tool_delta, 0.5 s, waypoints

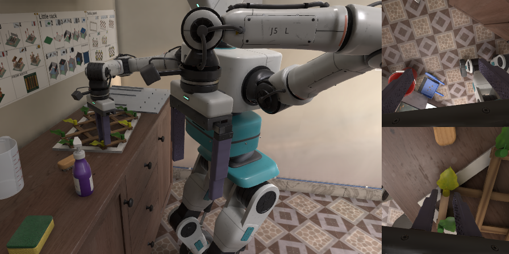R -310 480 899, 0 100 0, -69 0 73, 30. L 19 292 428, 0 100 0, -50 0 86, 128. Base. Camera 529, 2 42 91, 100 -4 0

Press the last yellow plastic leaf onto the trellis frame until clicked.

R464549432512506512540 L500500500
